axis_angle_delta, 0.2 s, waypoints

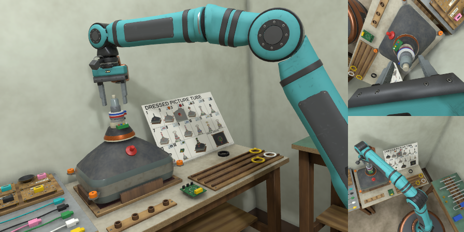R 721 459 319, 1 -1 -100, 53 85 0, 65. Camera -206 680 433, 88 -43 -20, -45 -89 -10

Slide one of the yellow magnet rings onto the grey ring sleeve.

position: -0.3 -0.9 5.3; rotation: -0.01 0.01 1.00 3.8
